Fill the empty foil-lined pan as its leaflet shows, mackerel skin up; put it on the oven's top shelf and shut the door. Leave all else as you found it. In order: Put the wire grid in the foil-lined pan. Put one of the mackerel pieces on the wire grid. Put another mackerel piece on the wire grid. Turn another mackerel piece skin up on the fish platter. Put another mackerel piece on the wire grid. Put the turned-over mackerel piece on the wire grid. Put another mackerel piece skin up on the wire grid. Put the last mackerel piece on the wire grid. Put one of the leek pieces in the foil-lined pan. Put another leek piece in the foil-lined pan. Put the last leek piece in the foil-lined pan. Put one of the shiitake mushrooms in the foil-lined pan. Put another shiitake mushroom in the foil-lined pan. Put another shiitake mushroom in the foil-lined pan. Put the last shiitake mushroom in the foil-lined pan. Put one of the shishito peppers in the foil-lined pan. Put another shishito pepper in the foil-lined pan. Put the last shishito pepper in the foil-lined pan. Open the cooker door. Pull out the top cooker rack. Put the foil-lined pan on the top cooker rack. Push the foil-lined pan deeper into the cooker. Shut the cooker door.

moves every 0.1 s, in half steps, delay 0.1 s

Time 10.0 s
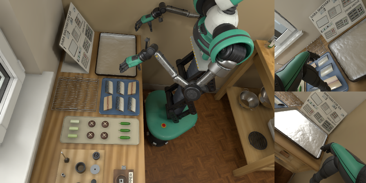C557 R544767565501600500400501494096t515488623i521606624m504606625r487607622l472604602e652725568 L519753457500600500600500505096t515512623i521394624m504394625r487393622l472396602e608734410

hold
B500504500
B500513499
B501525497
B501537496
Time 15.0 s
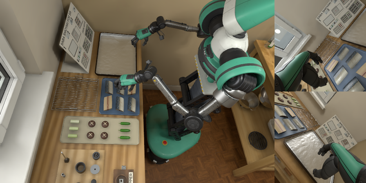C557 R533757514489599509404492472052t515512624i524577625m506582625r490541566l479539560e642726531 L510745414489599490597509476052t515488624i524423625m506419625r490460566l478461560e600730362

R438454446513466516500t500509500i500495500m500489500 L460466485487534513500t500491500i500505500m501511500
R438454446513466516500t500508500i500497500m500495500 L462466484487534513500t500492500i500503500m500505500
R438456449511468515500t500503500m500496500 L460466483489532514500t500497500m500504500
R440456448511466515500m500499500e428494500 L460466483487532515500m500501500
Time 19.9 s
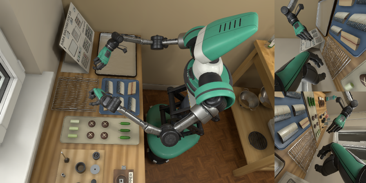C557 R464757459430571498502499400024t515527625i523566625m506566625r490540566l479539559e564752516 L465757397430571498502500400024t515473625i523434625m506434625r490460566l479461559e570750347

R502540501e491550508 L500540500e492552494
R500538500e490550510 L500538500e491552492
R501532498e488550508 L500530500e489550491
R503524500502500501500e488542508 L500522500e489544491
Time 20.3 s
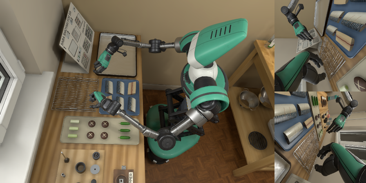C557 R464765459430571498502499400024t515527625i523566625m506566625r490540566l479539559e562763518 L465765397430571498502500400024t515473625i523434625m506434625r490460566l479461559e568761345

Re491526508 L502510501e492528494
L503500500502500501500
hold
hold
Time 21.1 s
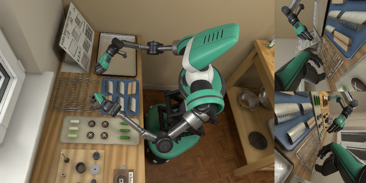C557 R464768459429571499502500400024t515527625i523566625m506566625r490540566l479539559e560768520 L465768397429571499502500400024t515473625i523434625m506434625r490460566l479461559e567767344

R423516499 L423518499
R410520499 L412520497
R416518498 L416518498
R434514498 L434514498499500502500
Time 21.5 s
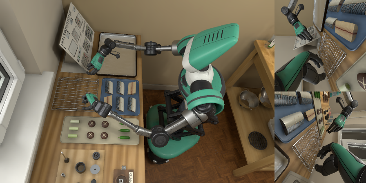C557 R453770459430571499502500400024t515527625i523566625m506566625r490540566l479539559e553763512 L454770397430571499502500400024t515473625i523434625m506434625r490460566l479461559e559762352

R464506499 L464508499
hold
L500500500
hold
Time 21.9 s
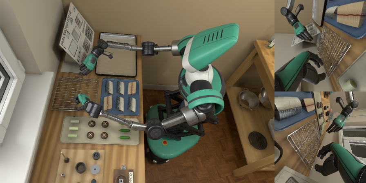C557 R441772459430571498502500400024t515527625i523566625m506566625r490540566l479539559e549758506 L443773397430571499502500400024t515473625i523434625m506434625r490460566l479461559e554757358

R500502500
L500500500
hold
R494514501 L494512501
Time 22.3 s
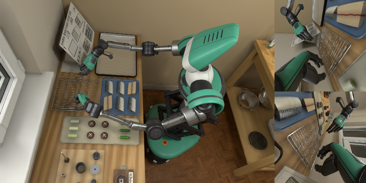C557 R441773459430571499502500400024t515527625i523566625m506566625r490540566l479539559e549758506 L443773397429571499502500400024t515473625i523434625m506434625r490460566l479461559e554757358

R483540502 L482538506500502500500
R476560504500502500500 L475556511
R475562502 L474558510
R480554502 L479550503
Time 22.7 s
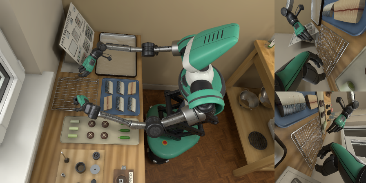C557 R438779459429571499501500400024t515527625i523566625m506566625r490540566l479539559e549758504 L440779398429571499501500400024t515473625i523434625m506434625r490460566l479461559e552756362

R484544500 L486542501
R490530500 L492530501
R496514499 L496514502
L500504500498500499500
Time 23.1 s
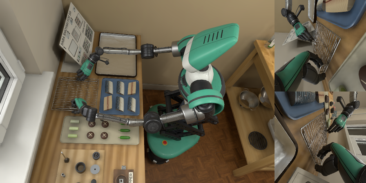C557 R435789459430571499501500400024t515527625i523566625m506566625r490540566l479539559e547757499 L436788398429571500501500400024t515473625i523434625m506434625r490460566l479461559e550754367

hold
Rt500506500i500497501m500496501 Lt500494500i500503501m500504501
L500500500
Rt500506500i500495500m500495500 Lt500494500i500505500m500505500
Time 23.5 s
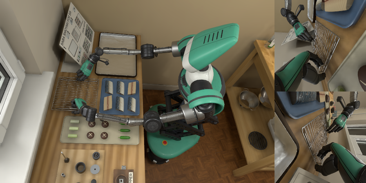C557 R435789459429571499501500400022t515529625i523566625m506565625r490540566l479539559e547757499 L436789398430571499501500400022t515471625i523434625m506435625r490460566l479461559e550754367

Rt500506500i500493500m500494500 Lt500494500i500507500m500506500
Rt500505500i500494500m500494500 Lt500495500i500506500m500506500
Rt500505500i500494500m500494500 Lt500494500i500506500m500506500
Rt500505499i500493499m500494499 Lt500494499i500507499m500506499
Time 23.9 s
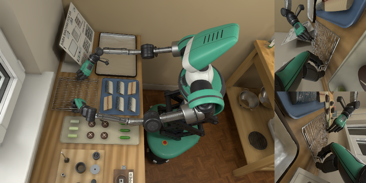C557 R435789459429571499501500400007t515536625i523559626m507558626r490540566l479539559e547757499 L436789398430571499501500400007t515464625i523441626m506442626r490460566l479461559e550753368

Rt500506499i500493499m500494499 Lt500495499i500507499m500504499
R502488501t500503499i500498499m500497499 L503488500i500501499
R504468501t500506498i499499499m499496498r500500498l500501499 L504468498t500494498i499501499m499504498r500500498l500499498
R512446502t501508497i499498499m499495497r500500497l501500497 L511446499t501490496i499503498m499506497r500500497l501500497
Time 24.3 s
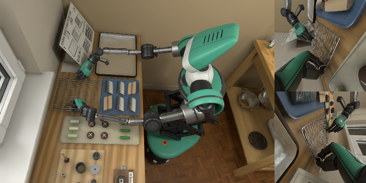C557 R435789459430571499501500400000t515542624i524552625m507554626r490540566l479539559e547757499 L436788399430571499501500400000t515458624i524448625m507445626r490460566l479461559e550754367

R522430502i499497499r500500497l501500497 L520430498r500500497l501499497
R527428502t501507497i499496498m500494497r500500497l501500497 L527428502t501495498i500502499m500504498r500500497l501499498
R528432500t501508497r500500497 L527430502502502501500t501495498i499503499m500504498r500500497l501500498
R523450498r500500497l500500498 L520450501t501494498r500500497l500500498
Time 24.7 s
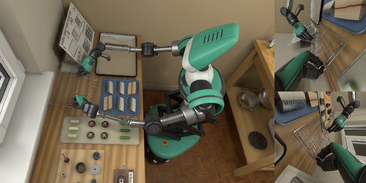C557 R438776460429571499501500400000t515544623i523553625m506553625r490540563l479539556e548757504 L439776398430571499501499400000t515455623i523447625m506447625r490460562l479460556e551754362

Rr500500497l500500498 L510474500t501492498i499504499m499504498r500500497l500500498
R503494500l500501498 Lt501492497l500500498
Rr500501497l500501498 Lm500505498r500499498l500499498
Lt501492497l500499498
